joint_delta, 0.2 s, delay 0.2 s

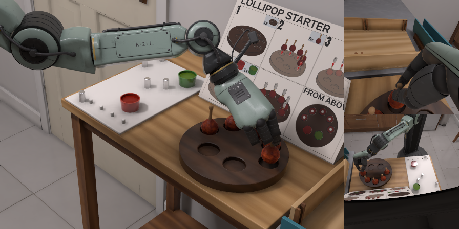R joints 63 47 50 -33 -65 90, 379 -767 937, 31 -35 -88, -74 -67 0, 0, tips 20 46 149, 22 68 150, 8 54 78, -13 51 69. Torso joints 660. Camera -548 -942 1602, 76 34 -56, 42 -91 2

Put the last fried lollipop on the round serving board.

R500499478494519514500t501506498i501495499m500500500r500500500
